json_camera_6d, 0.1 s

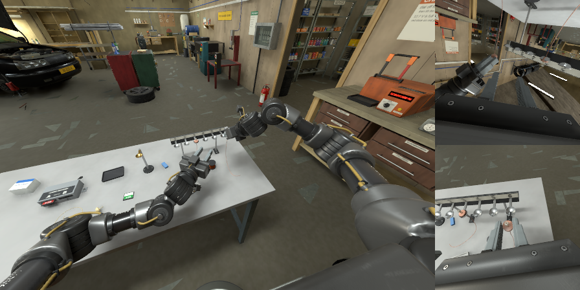R 53 -55 717, -38 9 92, 86 -33 39, 21. L -52 28 635, 38 -60 70, -93 -24 29, 36. Base. Camera 624, 0 -76 -65
{"right": {"position": [0.053, -0.055, 0.717], "rotation": [-0.340, -0.939, -0.043, 0.861, -0.330, 0.388], "gripper": 0.021}, "left": {"position": [-0.052, 0.028, 0.635], "rotation": [0.002, 0.759, 0.651, -0.926, -0.244, 0.287], "gripper": 0.036}, "base": [0.000, 0.000, 0.000]}

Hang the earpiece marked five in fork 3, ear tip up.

{"right": {"position": [0.053, -0.055, 0.721], "rotation": [-0.340, -0.939, -0.043, 0.861, -0.330, 0.388], "gripper": 0.018}, "left": {"position": [-0.052, 0.027, 0.634], "rotation": [0.002, 0.759, 0.651, -0.926, -0.244, 0.287], "gripper": 0.036}, "base": [0.000, 0.000, 0.000]}
